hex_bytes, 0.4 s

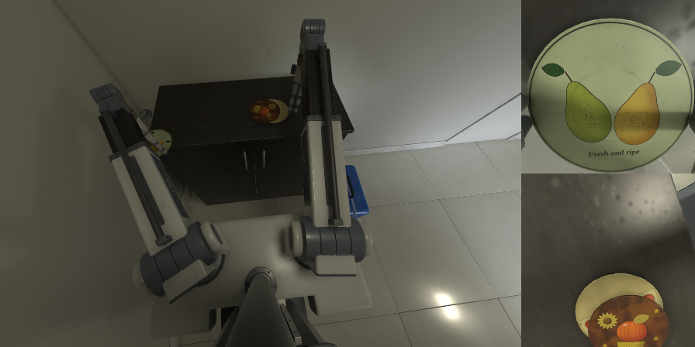R 161 537 643, -1 100 -1, -31 -1 -95, 126, tips 0 -92 134, 12 91 136, -12 91 135. L -477 624 459, 0 100 1, 83 1 -56, 126, tips 0 84 140, 12 -81 143, -12 -80 143. Camera 635, 0 90 44, 100 0 0

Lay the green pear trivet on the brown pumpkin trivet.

80180080080080080000080080080080080080080080080082480584C8008008000008008547CD8007927C38007AE7CB
